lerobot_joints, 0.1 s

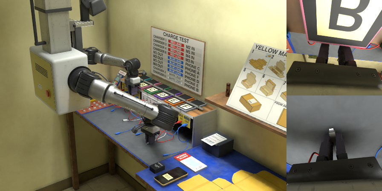R joints 63 55 -99 120 -120 72 -117, 380 -247 836, 0 0 -100, -13 99 0, 11. L joints 76 29 -85 104 -102 91 73, 492 83 985, 0 0 -100, -1 -100 0, 23. Torso joints 378. Camera -680 -1661 1854, 54 75 -39, 81 -58 0
{"right_j1.pos": 63.4, "right_j2.pos": 55.3, "right_j3.pos": -98.8, "right_j4.pos": 119.6, "right_j5.pos": -119.5, "right_j6.pos": 71.9, "right_j7.pos": -117.5, "right_grip.pos": 12, "left_j1.pos": 76.4, "left_j2.pos": 28.9, "left_j3.pos": -85.1, "left_j4.pos": 103.6, "left_j5.pos": -101.7, "left_j6.pos": 91.1, "left_j7.pos": 73.4, "left_grip.pos": 24, "t1.pos": 377.9}

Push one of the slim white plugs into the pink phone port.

{"right_j1.pos": 64.2, "right_j2.pos": 55.9, "right_j3.pos": -98.3, "right_j4.pos": 121.0, "right_j5.pos": -118.6, "right_j6.pos": 73.1, "right_j7.pos": -116.7, "right_grip.pos": 0, "left_j1.pos": 76.7, "left_j2.pos": 32.0, "left_j3.pos": -85.6, "left_j4.pos": 111.5, "left_j5.pos": -101.2, "left_j6.pos": 91.7, "left_j7.pos": 67.2, "left_grip.pos": 24, "t1.pos": 377.9}
